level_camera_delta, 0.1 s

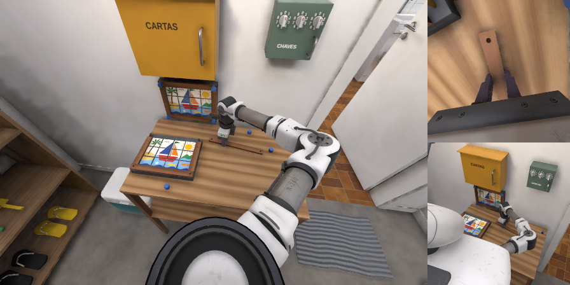R 56 625 541, 0 100 1, 31 -1 95, 25. Base. Camera 637, 0 76 65, 100 0 0

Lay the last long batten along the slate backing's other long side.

R500497500500500500475
